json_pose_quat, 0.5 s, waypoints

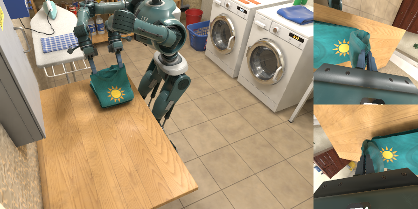R 443 139 209, -4 56 -83, -1 -83 -56, 4. L 302 142 211, 4 54 -84, 1 84 54, 7. Base. Camera 571 1220 928, -30 -67 -68, -91 41 0
{"right": {"position": [0.443, 0.139, 0.209], "rotation": [0.291, -0.957, 0.000, 0.021], "gripper": 0.004}, "left": {"position": [0.302, 0.142, 0.211], "rotation": [0.018, 0.009, 0.959, 0.282], "gripper": 0.007}, "base": [0.000, 0.000, 0.000]}

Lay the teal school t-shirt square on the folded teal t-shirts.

{"right": {"position": [0.441, 0.042, 0.116], "rotation": [0.367, -0.930, -0.002, 0.020], "gripper": 0.001}, "left": {"position": [0.299, 0.046, 0.117], "rotation": [0.020, 0.011, 0.933, 0.360]}}
